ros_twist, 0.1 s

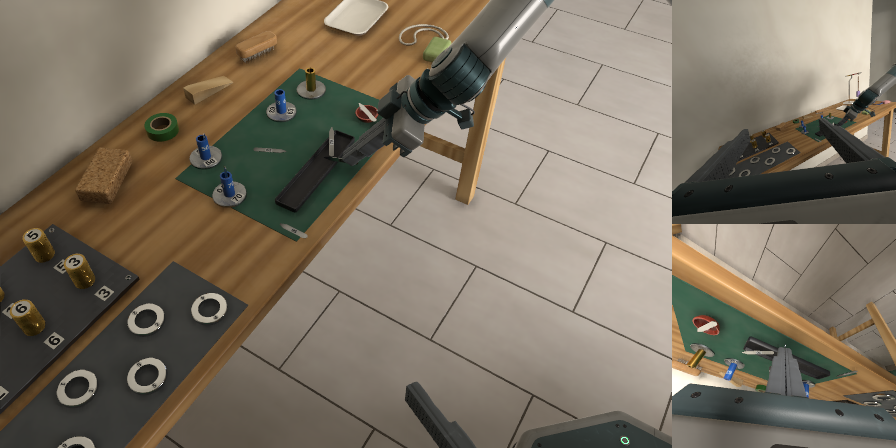R 434 -615 31, 57 -27 -78, 34 94 -7, 0. L 580 -6 322, 31 -95 -7, -95 -31 -3, 128. Camera 619 173 805, -12 -63 -77, -98 21 -1

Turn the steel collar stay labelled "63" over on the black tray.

right_twist: {linear: {x: 0.080, y: 0.009, z: 0.006}, angular: {x: -0.31, y: 0.43, z: -0.89}}
right_gripper: {position: 0.003}
left_twist: {linear: {x: 0.000, y: 0.001, z: 0.000}, angular: {x: 0.00, y: 0.00, z: 0.00}}
left_gripper: {position: 0.128}
